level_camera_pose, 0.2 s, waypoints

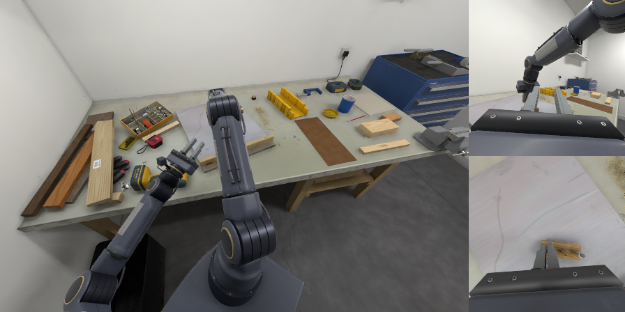R -77 614 809, 0 91 42, 100 0 0, 2. L -146 488 496, 53 -26 81, 84 1 -54, 30. Camera 707, 0 75 66, 100 0 0
R481653452500591542600500500002 L464622374553474581584501446030

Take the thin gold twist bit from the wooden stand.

R481647452500591542600500500000
